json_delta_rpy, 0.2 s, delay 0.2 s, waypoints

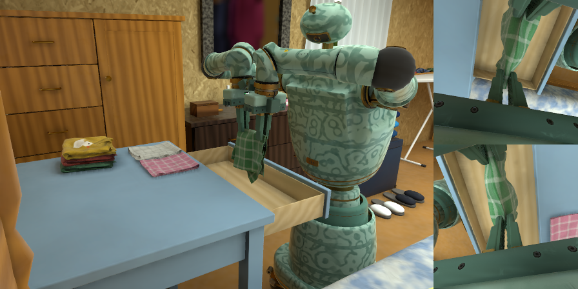R 485 6 958, 0 9 -100, 100 0 0, 6. L 487 103 956, 0 -8 -100, -100 0 0, 10. Base. Camera 1045 801 1204, -48 -82 -30, -86 51 -1

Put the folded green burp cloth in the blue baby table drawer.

{"right": {"position": {"x": -0.2, "y": -0.4, "z": -1.1}, "rotation": {"roll": 0.0, "pitch": -0.6, "yaw": -0.5}, "grip": 0.07}, "left": {"position": {"x": 1.2, "y": 0.9, "z": -0.7}, "rotation": {"roll": -0.4, "pitch": -0.2, "yaw": -0.2}, "grip": 0.35}, "base": {"forward": 0.2, "left": 0.1, "turn_left": 0.0}}
